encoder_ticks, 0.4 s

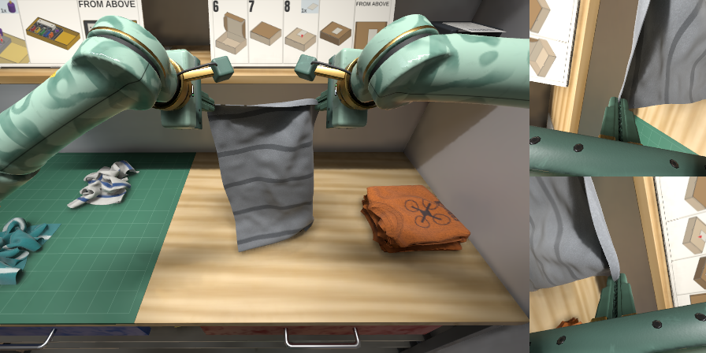R joints 116 40 -96 116 76 -80 14, 581 -113 1168, 80 17 -58, 59 -1 81, 3. L joints 84 35 -58 116 76 -107 5, 580 115 1167, 79 -18 -58, -59 0 -81, 2. Torso joints 326. Base. Head 0 43. Camera 153 0 1368, 73 0 -68, 0 -100 0
3365,2503,958,3364,2915,1138,2208,3,3004,2441,1391,3367,2915,836,2110,2,326,0,0,2048,2049,2537

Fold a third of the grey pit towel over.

3334,2477,933,3280,2867,1211,2155,3,2973,2418,1389,3284,2847,917,2025,3,324,0,0,2048,2049,2538
